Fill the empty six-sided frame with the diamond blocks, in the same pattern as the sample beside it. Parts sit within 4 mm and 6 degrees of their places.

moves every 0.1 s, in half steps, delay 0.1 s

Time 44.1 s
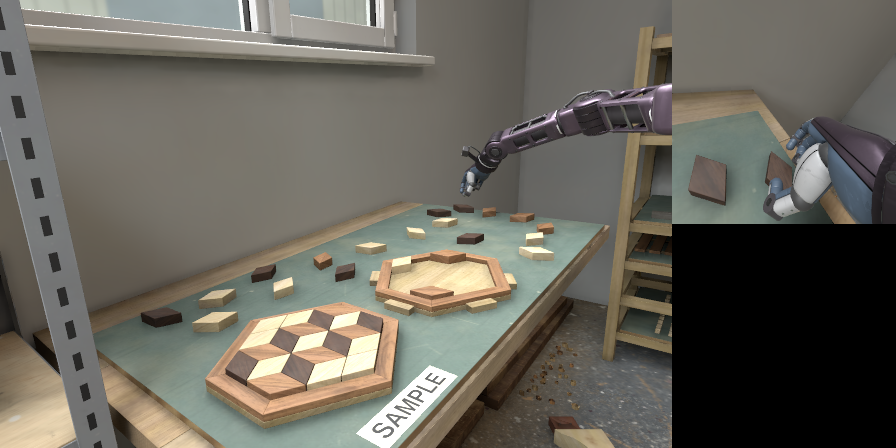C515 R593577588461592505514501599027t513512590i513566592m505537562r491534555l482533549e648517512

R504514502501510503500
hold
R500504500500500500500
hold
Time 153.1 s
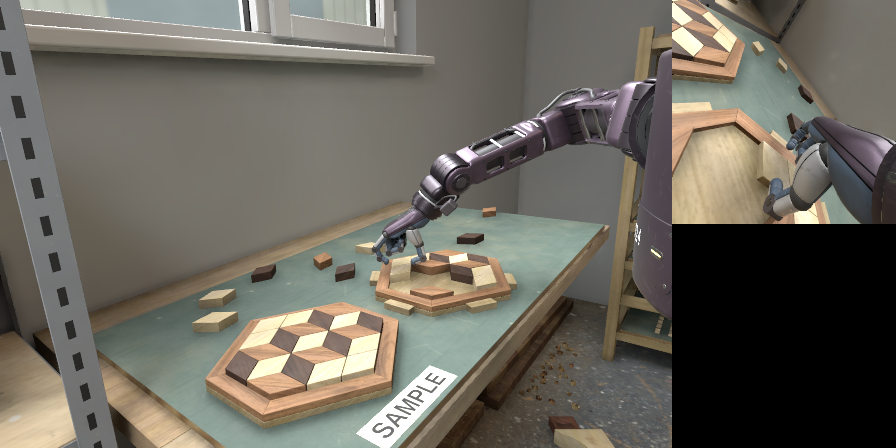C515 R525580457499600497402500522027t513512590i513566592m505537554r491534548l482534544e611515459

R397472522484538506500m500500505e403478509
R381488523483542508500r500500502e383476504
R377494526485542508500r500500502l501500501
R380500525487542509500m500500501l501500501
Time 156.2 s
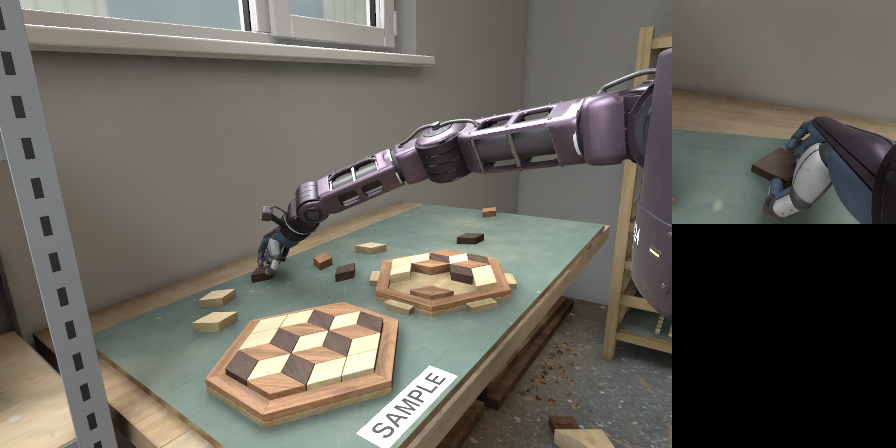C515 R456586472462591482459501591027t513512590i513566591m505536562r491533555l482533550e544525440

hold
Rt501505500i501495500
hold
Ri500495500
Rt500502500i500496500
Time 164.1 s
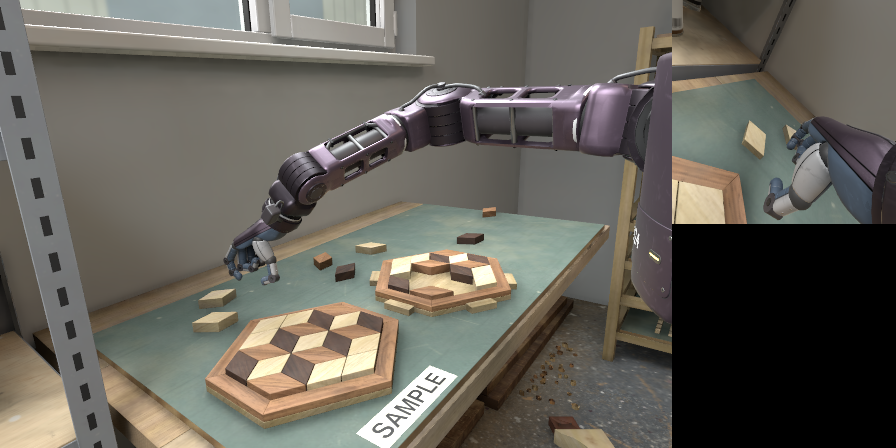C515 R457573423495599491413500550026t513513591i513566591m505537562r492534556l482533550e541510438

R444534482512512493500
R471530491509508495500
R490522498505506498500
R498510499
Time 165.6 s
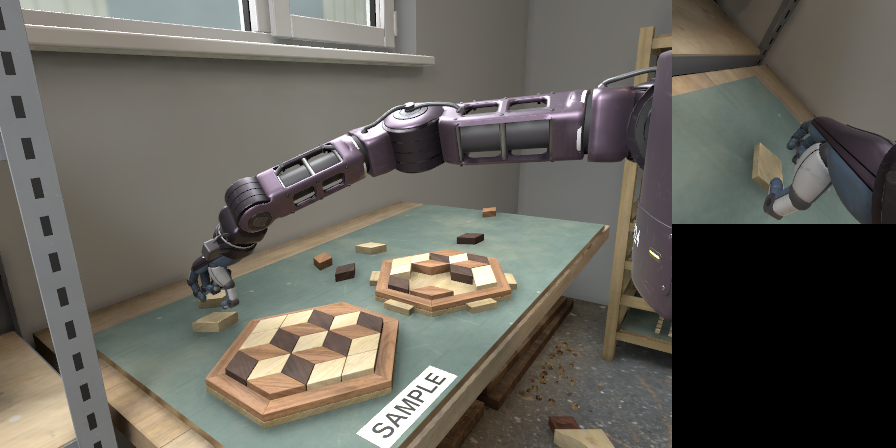C515 R444580420500600500418500557026t513513591i513566591m505537562r492534556l482533550e528517420

R502512496
R502522496
R501526498
R502524496
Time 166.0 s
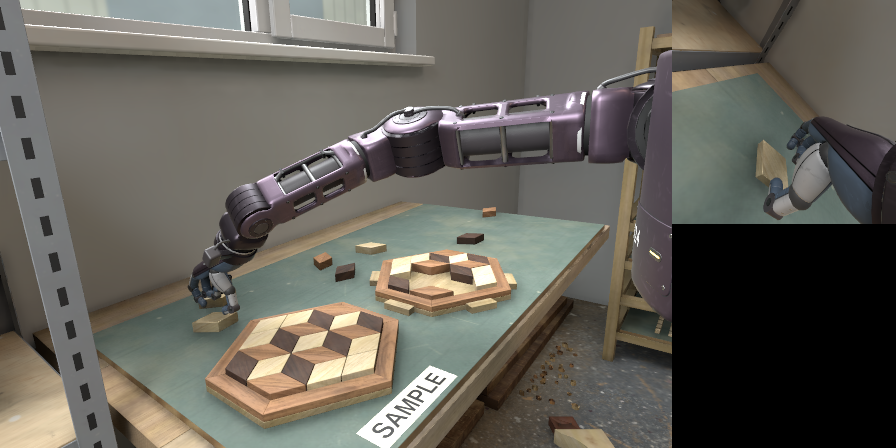C515 R444583420500600500418500557026t513513591i513566591m505537562r492534556l482533550e527518420

R501516498
hold
R501502498
hold
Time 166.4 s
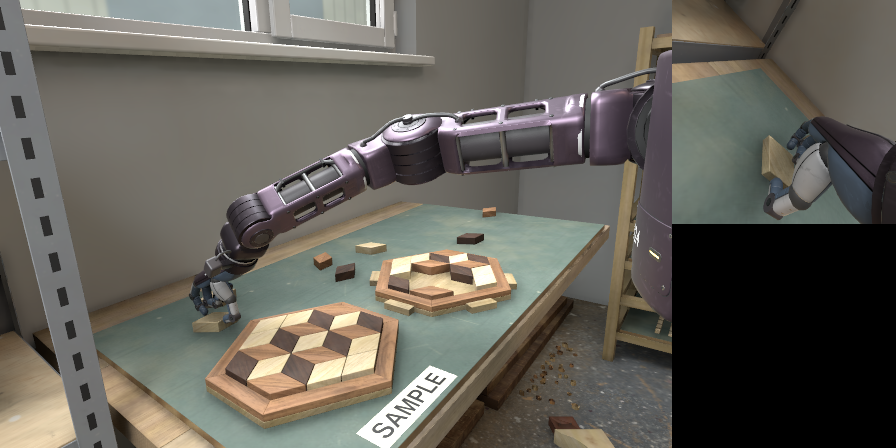C515 R444587420500600500418500557026t513513591i513566591m505537562r492534556l482533550e527521419

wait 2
Rt501505499i501495500
hold
Ri501495500
Ri500496500
Rt500499500i500498499
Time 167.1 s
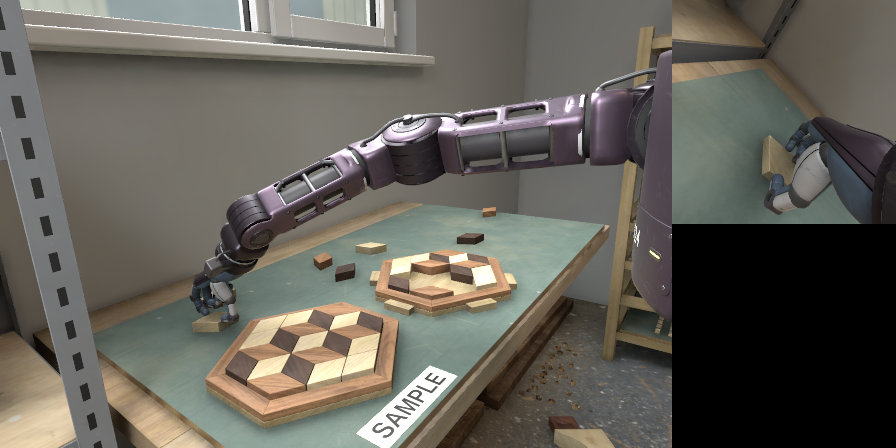C515 R444586420500600500418500557021t514516590i514562592m505537562r492534556l482533550e527521419

Rt499501500i500496499m500500498r500500498l501501499
R502492496m500500497l501500498
R502478496t500504499i501495499r500500497
R509458500500498500500t501506499i501494499m500500497l500500498
R521438503500494500500i501493498r500500498l500500498
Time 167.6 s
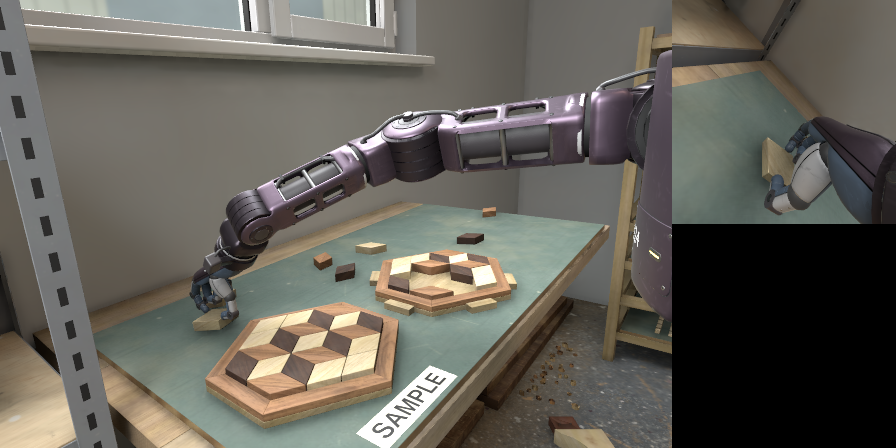C515 R444584419500600500418500557020t513516591i514561591m505537560r492534553l483533548e527520419

R549436510499490502500t500507498i501492498m500500497r500500498l500500498
R586446519499486502500t500508497r500500498l500500498e569438593
R618468527497486501500m500500497r500500498e591446603
R633484528496484500500
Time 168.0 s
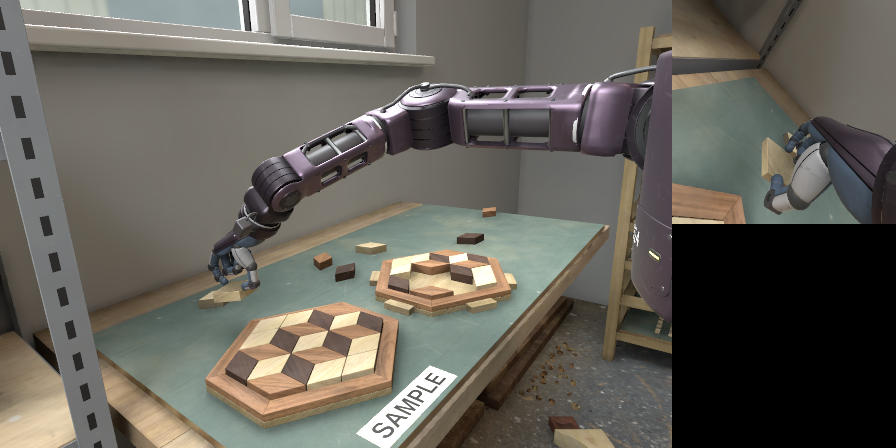C515 R456573422499600500414499551020t514516591i514561592m505537556r492533551l482533546e535510432

R633496528496484500500t500507498i501491497m500500498r499500498l500501498
R633500528498484499500
R633500528498484499500m500501498r500501498
R633500528498484499500e629500555
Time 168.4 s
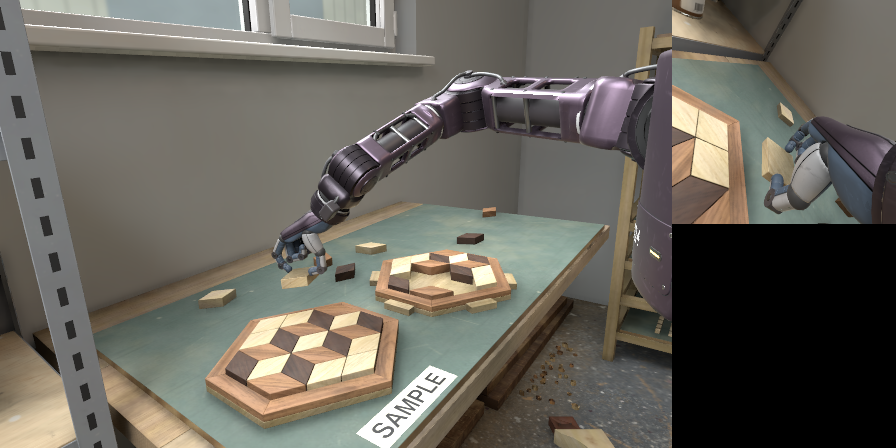C515 R483572428498600498409499541020t514516591i514561592m505537554r491533549l482534544e558506450

R635500529496484498500
R633500528496484500500
R630502529497484501500
R629506528498484499500r499501499l500501499
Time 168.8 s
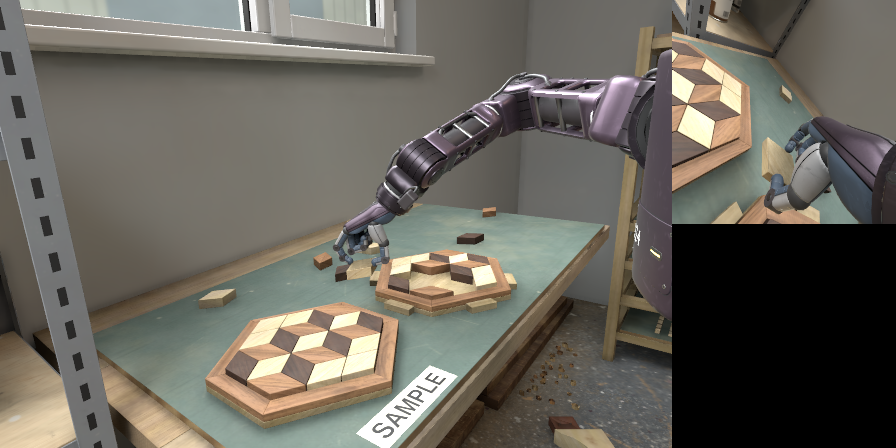C515 R510572434497600496405499531021t514516591i514561592m505538553r492534548l482534543e586507460

R613512523498486499500
R589520518498488499500
R557524511498490499500
R528524507499494497500
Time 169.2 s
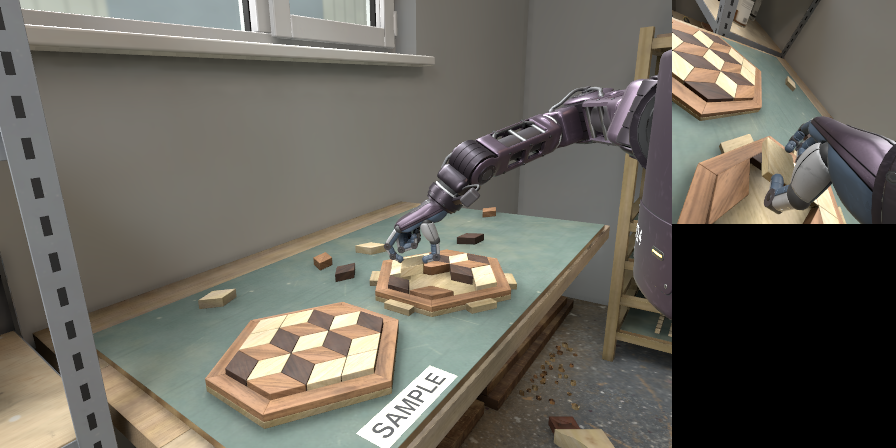C515 R530574439497600494402498522021t514516591i514561592m505538553r491535547l482535542e614515459

R510518502499496497500
hold
hold
hold
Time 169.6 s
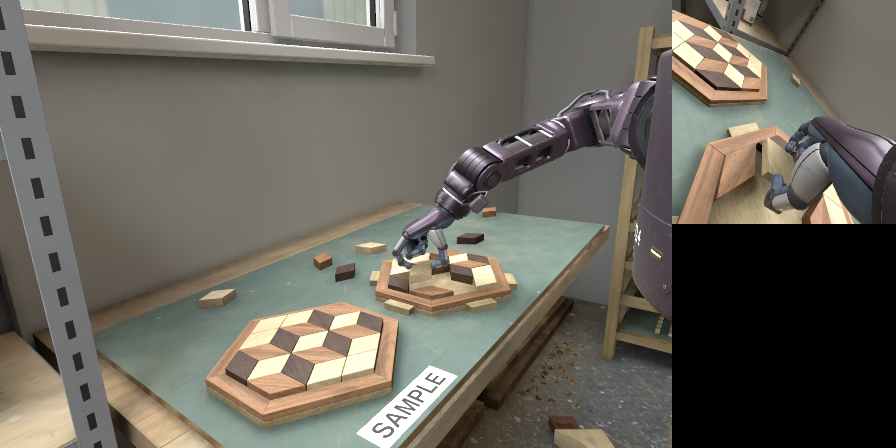C515 R533577439498600493402499519021t514516591i514561592m505538553r491535547l482535542e619516457

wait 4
R497500496
hold
hold
R500500500
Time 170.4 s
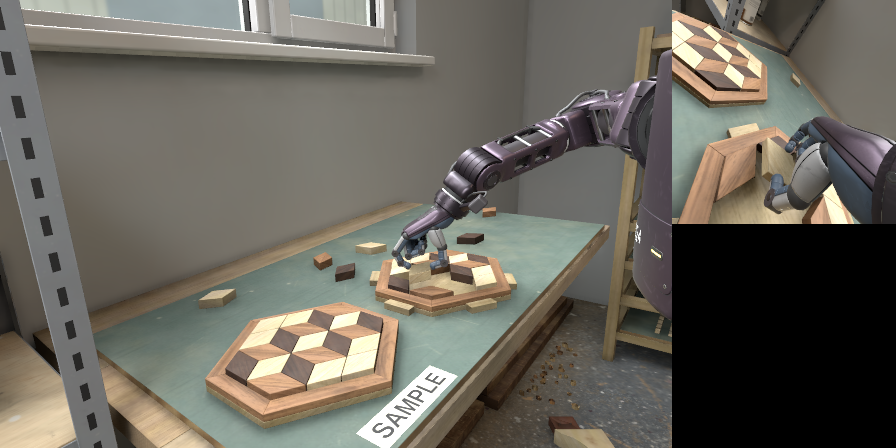C515 R532577439498600493402499519021t514516591i514561592m505538553r491535547l482535542e618516457

hold
hold
R499506497497500501500
R501512498495502502500
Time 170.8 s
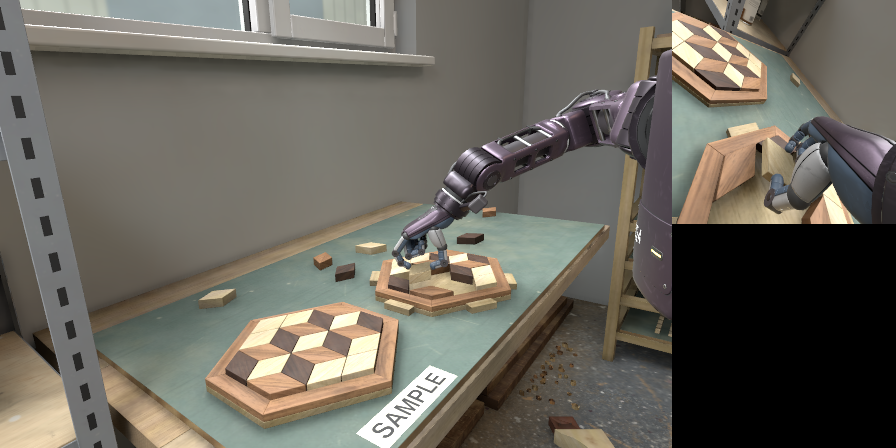C515 R533577439498600493402499519021t514516591i514561592m505538553r491535547l482535542e618516457

R501518498
R501520498
R497520496
R497518496
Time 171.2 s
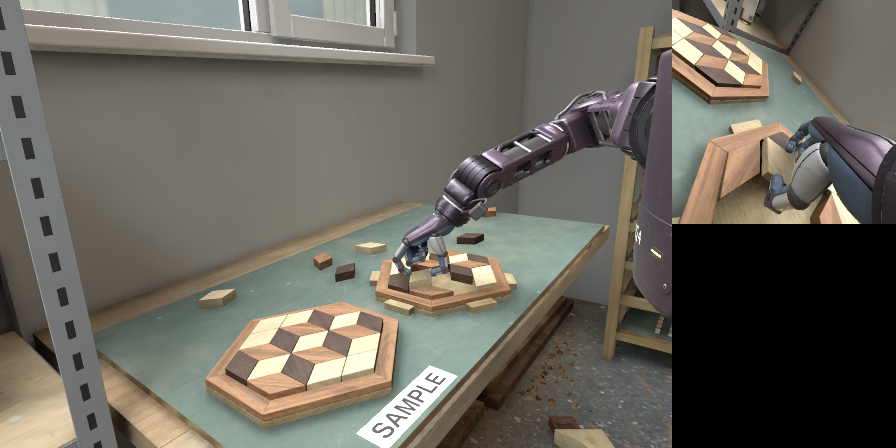C515 R533581439497600491402499520021t514516591i514561592m505538553r491535547l482535542e618516457

R498512495
R496506494
R496504494
hold
